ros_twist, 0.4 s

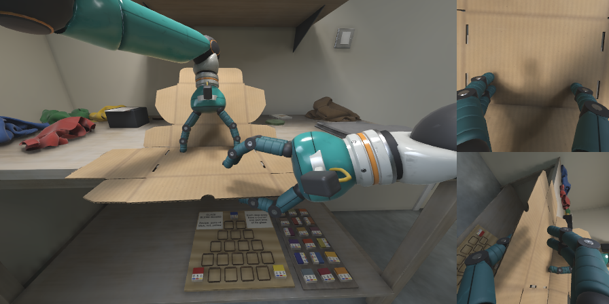R 407 -32 823, 42 81 -42, 35 28 89, 46, tips 0 -33 146, 12 31 147, -12 31 147. L 573 29 820, -32 -4 -95, -4 100 -3, 124, tips 0 72 145, 12 -70 146, -12 -70 147. Base. Camera 189 -3 964, 92 -3 -39, -4 -100 0

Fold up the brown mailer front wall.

right_twist: {linear: {x: 0.044, y: 0.022, z: 0.117}, angular: {x: -0.44, y: 0.07, z: 0.31}}
right_gripper: {position: 0.047}
right_thumb: {thumb_x: 0.000, thumb_y: 0.000, thumb_z: 0.000}
right_index: {index_x: 0.000, index_y: 0.000, index_z: 0.000}
right_middle: {middle_x: 0.000, middle_y: 0.000, middle_z: 0.000}
left_twist: {linear: {x: 0.000, y: 0.000, z: 0.000}, angular: {x: 0.00, y: 0.00, z: 0.00}}
left_gripper: {position: 0.109}
left_thumb: {thumb_x: 0.000, thumb_y: 0.000, thumb_z: 0.000}
left_index: {index_x: 0.000, index_y: 0.000, index_z: 0.000}
left_middle: {middle_x: 0.000, middle_y: 0.000, middle_z: 0.000}
cmd_vel: {linear: {x: 0.000, y: 0.000}, angular: {z: 0.000}}
